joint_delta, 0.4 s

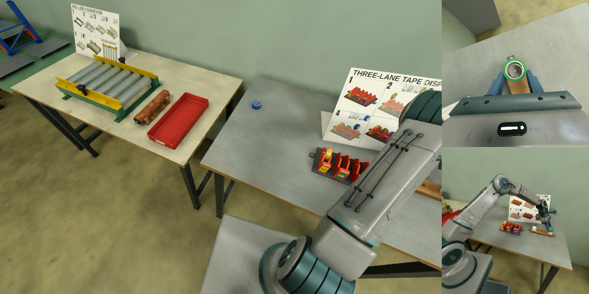R joints 23 54 -31 75 -7 46 78, 494 -507 65, -19 -47 -86, -92 39 -1, 47. Torso joints 513. Base. Camera -7 172 665, 56 18 -81, 31 -95 0

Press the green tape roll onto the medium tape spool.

R501514502504503484502490 B500500500
